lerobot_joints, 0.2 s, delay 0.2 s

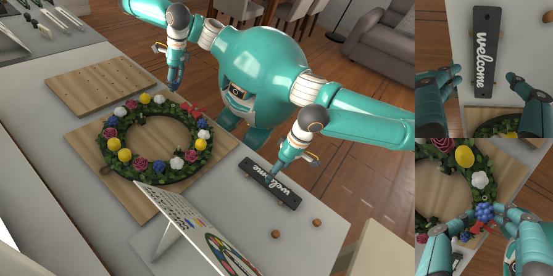R joints 126 73 -59 129 -64 100 58, 374 -147 911, 0 0 -100, -86 -52 0, 31, tips 0 -24 145, 12 24 146, -12 24 147. L joints 139 114 -93 141 -72 89 55, 339 319 844, -1 0 -100, 100 2 -1, 80, tips 0 49 146, 12 -48 147, -12 -48 147. Torso joints 295. Base. Camera 855 368 1413, -57 -37 -74, -68 71 16
{"right_j1.pos": 126.0, "right_j2.pos": 73.3, "right_j3.pos": -59.0, "right_j4.pos": 129.3, "right_j5.pos": -64.2, "right_j6.pos": 99.8, "right_j7.pos": 57.7, "right_grip.pos": 25, "right_thumb_x.pos": 0.0, "right_thumb_y.pos": -24.3, "right_thumb_z.pos": 145.3, "right_index_x.pos": 11.5, "right_index_y.pos": 24.2, "right_index_z.pos": 146.3, "right_middle_x.pos": -11.5, "right_middle_y.pos": 23.7, "right_middle_z.pos": 146.6, "left_j1.pos": 138.7, "left_j2.pos": 114.4, "left_j3.pos": -93.4, "left_j4.pos": 141.0, "left_j5.pos": -72.2, "left_j6.pos": 88.6, "left_j7.pos": 55.4, "left_grip.pos": 63, "left_thumb_x.pos": 0.0, "left_thumb_y.pos": 48.8, "left_thumb_z.pos": 145.7, "left_index_x.pos": 11.5, "left_index_y.pos": -47.9, "left_index_z.pos": 147.0, "left_middle_x.pos": -11.5, "left_middle_y.pos": -47.9, "left_middle_z.pos": 147.0, "t1.pos": 295.2, "forward.pos": 0.0, "left.pos": 0.0, "turn_left.pos": 0.0}

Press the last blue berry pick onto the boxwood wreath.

{"right_j1.pos": 124.8, "right_j2.pos": 73.7, "right_j3.pos": -60.6, "right_j4.pos": 130.8, "right_j5.pos": -66.2, "right_j6.pos": 97.8, "right_j7.pos": 57.6, "right_grip.pos": 13, "right_thumb_x.pos": 0.0, "right_thumb_y.pos": -17.6, "right_thumb_z.pos": 143.5, "right_index_x.pos": 11.5, "right_index_y.pos": 18.5, "right_index_z.pos": 145.6, "right_middle_x.pos": -11.5, "right_middle_y.pos": 19.6, "right_middle_z.pos": 145.6, "left_j1.pos": 138.6, "left_j2.pos": 114.4, "left_j3.pos": -93.5, "left_j4.pos": 141.0, "left_j5.pos": -72.2, "left_j6.pos": 88.5, "left_j7.pos": 55.4, "left_grip.pos": 63, "left_thumb_x.pos": 0.0, "left_thumb_y.pos": 48.9, "left_thumb_z.pos": 145.6, "left_index_x.pos": 11.5, "left_index_y.pos": -48.3, "left_index_z.pos": 147.0, "left_middle_x.pos": -11.5, "left_middle_y.pos": -48.3, "left_middle_z.pos": 147.0, "t1.pos": 295.7, "forward.pos": 0.1, "left.pos": 0.0, "turn_left.pos": 0.0}
